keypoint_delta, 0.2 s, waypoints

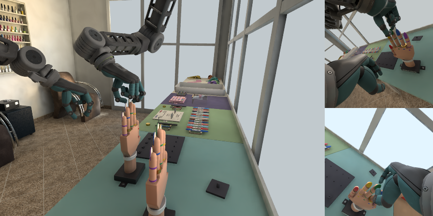R -102 165 599, 8 100 -2, 97 -8 -22, 8, tips 18 30 107, 18 62 107, 7 44 67, -10 42 60. L -285 216 641, 9 99 8, -80 12 -58, 25, tips 16 -26 124, 23 -67 125, 6 -66 126, -10 -40 66. Camera 425, 1 28 96, 100 -2 0

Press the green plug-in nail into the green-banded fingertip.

R500500500504500499495500501t500502500i500500500m499500506r500499505 Lt500500500m500499500r500500499
